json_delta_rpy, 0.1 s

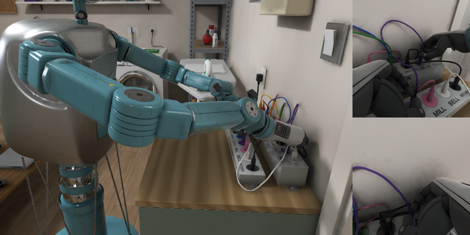R 725 -144 85, 33 65 -68, 90 -44 2, 0, tips 20 34 106, 19 56 108, 7 44 67. L 616 -53 57, -16 -73 -66, -97 23 -3, 1, tips 22 -33 109, 19 -54 107, 6 -45 63. Base. Camera 445 -842 436, -7 93 -37, 100 7 0

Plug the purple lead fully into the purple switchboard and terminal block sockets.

{"right": {"position": {"x": 0.3, "y": 0.0, "z": -1.2}}, "left": {"position": {"x": -0.3, "y": 0.0, "z": -1.3}, "grip": 0.00}}
